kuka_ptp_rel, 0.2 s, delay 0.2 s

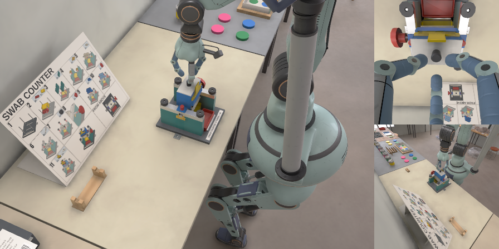R joints -13 -13 131 -4 52 -45, 273 61 214, 2 -1 -100, 49 87 0, 30, tips 0 -23 146, 20 11 146, -20 11 147. Torso joints 208. Base. Camera -44 876 1013, 23 -60 -77, -92 -39 2

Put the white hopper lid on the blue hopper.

PTP_REL {A1 -0.40, A2 -1.43, A3 -2.75, A4 0.06, A5 4.19, A6 0.12}
GRIP(30.2)
